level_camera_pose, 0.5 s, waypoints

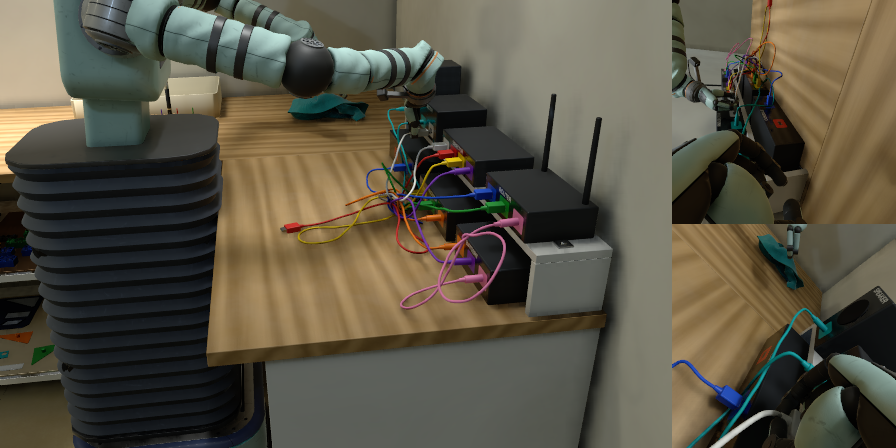R 160 417 1317, 6 100 0, 6 0 100, 0, tips 14 30 90, 16 43 91, 6 38 52. L 17 413 1683, 60 79 14, -23 0 97, 8, tips 14 -25 90, 15 -54 92, 6 -37 62. Base. Camera 531, -1 43 90, 100 2 0
R540604579506600500506500600000t500500500i500500500m500500500 L504603671560579514477500597008t500500500i500500500m500500500 B500500500

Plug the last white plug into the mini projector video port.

R541604579506600500506500600000t502513493i502489493 L504603671560579514477500597007m500500499
